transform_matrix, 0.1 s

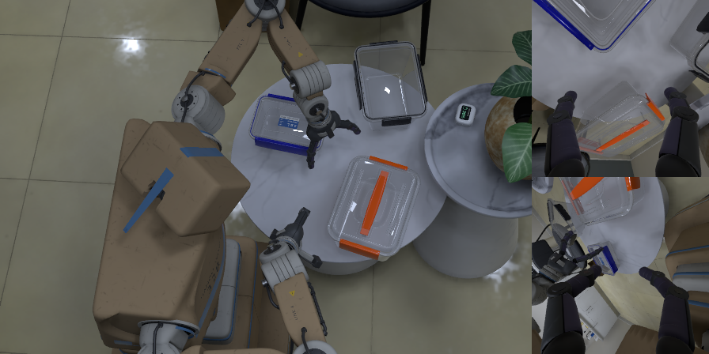R 274 113 255, 6 65 -75, -51 -63 -59, 55, tips 0 -36 146, 0 36 146. L 356 373 150, 25 -3 -97, 77 62 18, 126, tips 0 74 146, 0 -74 147. Camera 368 -532 1945, -9 41 -91, 99 8 -6
right matrix: 0.859 -0.509 0.061 0.274 -0.419 -0.629 0.655 0.113 -0.294 -0.588 -0.753 0.255; gripper: 0.055; thumb: 0.000 -0.036 0.146; index: 0.000 0.036 0.146
left matrix: -0.594 0.766 0.247 0.356 0.785 0.619 -0.030 0.373 -0.176 0.176 -0.969 0.150; gripper: 0.126; thumb: 0.000 0.074 0.146; index: 0.000 -0.074 0.147

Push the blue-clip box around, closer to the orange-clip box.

right matrix: 0.772 -0.634 0.033 0.271 -0.494 -0.568 0.659 0.117 -0.399 -0.525 -0.752 0.238; gripper: 0.056
left matrix: -0.663 0.689 0.293 0.344 0.706 0.705 -0.061 0.389 -0.248 0.166 -0.954 0.146; thumb: 0.000 0.075 0.146
